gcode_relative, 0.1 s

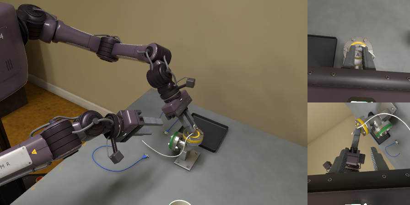R 621 93 209, 57 74 -36, -54 0 -84, 50. L 718 211 152, 67 -8 -74, -13 -99 0, 14. Camera 819 -459 722, -28 76 -58, 92 39 7

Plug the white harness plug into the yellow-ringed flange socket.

T1 G91 G1 X0.1 Y0.0 Z0.0
T2 G91 G1 X0.2 Y0.1 Z0.9 A0.0 B0.0 C0.0 S0.3
